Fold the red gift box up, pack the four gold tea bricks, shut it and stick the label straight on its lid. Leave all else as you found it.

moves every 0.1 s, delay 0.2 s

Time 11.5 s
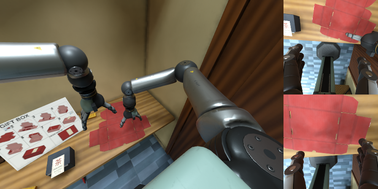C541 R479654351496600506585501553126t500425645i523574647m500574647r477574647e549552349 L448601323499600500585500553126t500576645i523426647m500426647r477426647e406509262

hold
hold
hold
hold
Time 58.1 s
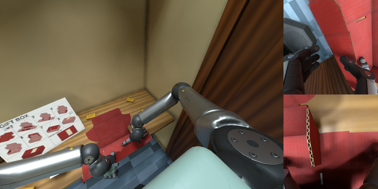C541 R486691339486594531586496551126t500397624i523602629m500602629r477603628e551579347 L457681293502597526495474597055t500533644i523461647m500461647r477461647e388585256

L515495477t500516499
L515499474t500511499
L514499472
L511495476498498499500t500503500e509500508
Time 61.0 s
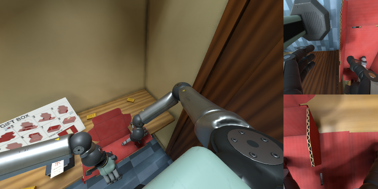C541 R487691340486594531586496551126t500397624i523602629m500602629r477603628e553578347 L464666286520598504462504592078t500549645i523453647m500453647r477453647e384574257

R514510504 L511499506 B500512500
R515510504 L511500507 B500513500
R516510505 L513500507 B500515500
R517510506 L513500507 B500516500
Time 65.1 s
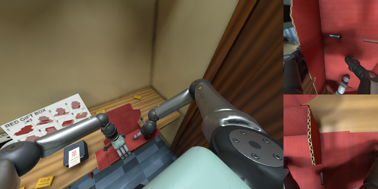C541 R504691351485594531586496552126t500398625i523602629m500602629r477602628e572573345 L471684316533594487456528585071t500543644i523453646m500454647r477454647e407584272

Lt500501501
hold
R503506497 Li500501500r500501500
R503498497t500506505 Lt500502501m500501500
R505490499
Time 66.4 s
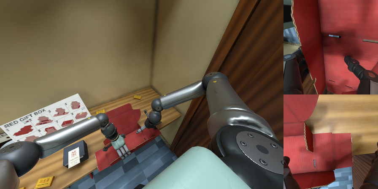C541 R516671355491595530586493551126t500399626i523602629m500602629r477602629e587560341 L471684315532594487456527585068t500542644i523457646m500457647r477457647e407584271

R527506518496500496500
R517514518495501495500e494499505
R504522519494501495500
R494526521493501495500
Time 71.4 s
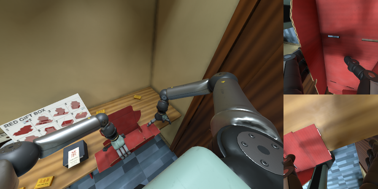C541 R535678361499600498598502520126t500408634i523590636m500590636r477590636e591561339 L470683315532594487455527585067t500542644i523456646m500457647r477457647e406584271

R514493461488525501500t500509505i500494504m500493504r500493504
R516499455488525498500t500499500i500500501m500500501r500500501
R517505450488524495500t500503502i500499501m500499501r500500501
R517508450489522492500t500497498i500501499m500502499
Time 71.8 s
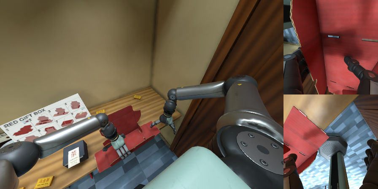C541 R542673343490598481597506476126t500414638i523586639m500586639r477586638e605560329 L470683315532594487455527585067t500542644i523456646m500457647r477457647e406584271

R512509458491518492500
R506509466493514493500t500498499
R493508477495508496500i500501500
R482508485e484505514
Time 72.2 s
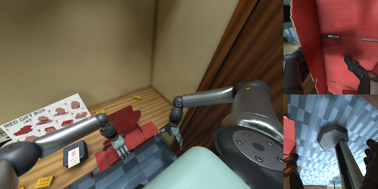C541 R548675325492595470586492450126t500413637i523586639m500587639r477587638e608561326 L470683315532594487455527585067t500542644i523456646m500457647r477457647e406584271

R477507491e479505517
R477506497500500500500
R482504512
R485501527
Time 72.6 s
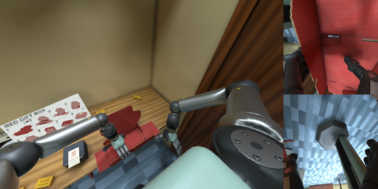C541 R542679318493594467582487444126t500411637i523587638m500587638r477587638e603564330 L470684315532594487455527585067t500542644i523456646m500457647r477457647e406584271

R481499529
R475499521
R470499512
R468500503t500498498
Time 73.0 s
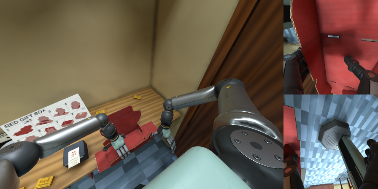C541 R534681326493594466582486444126t500413638i523587638m500587638r477587638e595566336 L470684315532594487455527585067t500542644i523456646m500457647r477457647e406584271

R470500492
R474499484t500497498e480503509 Li500501500
R480498477
R486499474
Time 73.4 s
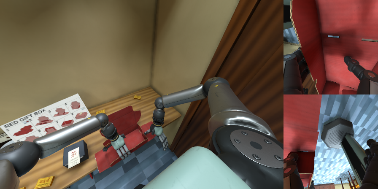C541 R522681328493594466582486444126t500412637i523587639m500587638r477587638e585568341 L470684315532594487455527585067t500541644i523456646m500457647r477457647e407584271

R494500474
R498500479
R500500487
Rt500501501
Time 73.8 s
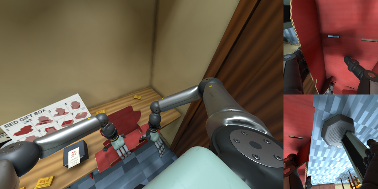C541 R516681318493594467582486444126t500410636i523587639m500587638r477587638e581569342 L470684315532594487455527585067t500542644i523456646m500457647r477457647e407584271

hold
R500499501
R500499509t500502502
R500500519t500502502
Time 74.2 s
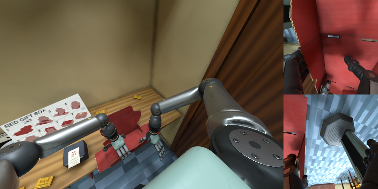C541 R515681315493594467582486444126t500409635i523587639m500587638r477587638e581570342 L470684315532594487455527585067t500542644i523456646m500457647r477457647e406584271

R504500526t500502501
R510500528t500502501
R515499524t500501500
R518499518
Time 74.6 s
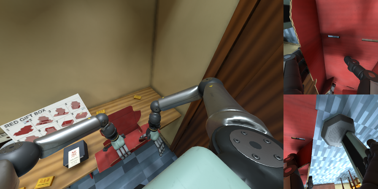C541 R516681322493594466582486444126t500411637i523587639m500587638r477587638e581569342 L470684315532594487455527585067t500542644i523456646m500457647r477457647e407584271

R520499512
R522500507
R522500498503502501500
R523500489506503503500
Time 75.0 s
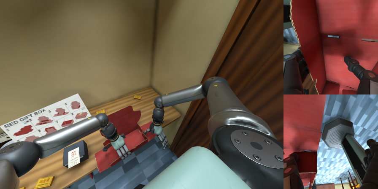C541 R525680331493594467582486444126t500412637i523587639m500587638r477587638e588567340 L470684315532594487455527585067t500542644i523456646m500457647r477457647e406584271

R530501481510504505500
R537502477512506507500
R537507479514506508500
R531513486515506508500
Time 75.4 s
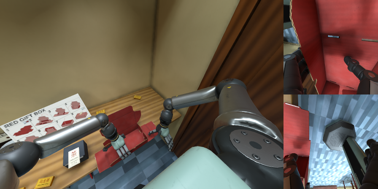C541 R537681326486596477579497439126t500412637i523587639m500587638r477587638e607564327 L470684315532594487455527585067t500542644i523456646m500457647r477457647e407584271

R526523492516506508500
R522532498517506507500
R516540503516505506500
R508544505514503504500e487526512
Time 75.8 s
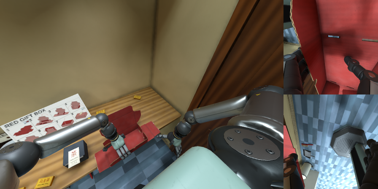C541 R548687322475597498574518435126t500412637i523587639m500587638r477587638e617562315 L470684315532594487455527585067t500542644i523456646m500457647r477457647e406584272

R501542508512502503500e483534513
R496536510509502502500
R489524517506501502500
R485513522
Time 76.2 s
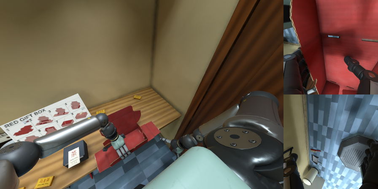C541 R552706325469593520568537436126t500412637i523587639m500587638r477587638e612574319 L470683315532594487455527585067t500542644i523456646m500457647r477457647e406584271

R485504522501500500500
R486500519
R492499511
hold
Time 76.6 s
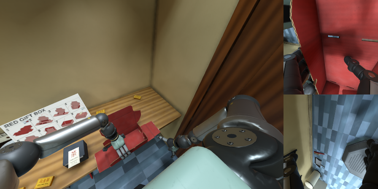C541 R547711333467591524567540438126t500412637i523587639m500587638r477587638e608578322 L470683315532594487455527585067t500542644i523456646m500457647r477457647e406584271

hold
hold
R499490499t500503502i500496503m500497502r500496503
R498479499t500507505i500492505m500493505r500492505
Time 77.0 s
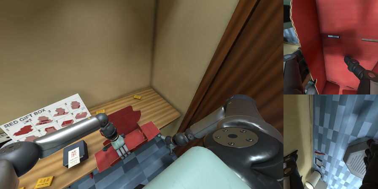C541 R545711336468591524567540438126t500412637i523587639m500587638r477587638e607578323 L470683315532594487455527585067t500542644i523456646m500457647r477457647e406584271

R498469501501499500500t500510506i500489506m500490506r500489506
R499464502501497499500t500512507i500488506m500489507r500488506
R497459505501493499500t500512504i500488504m500488504r500488504
R494457507502488499500t500509502i500490502m500489502r500490502
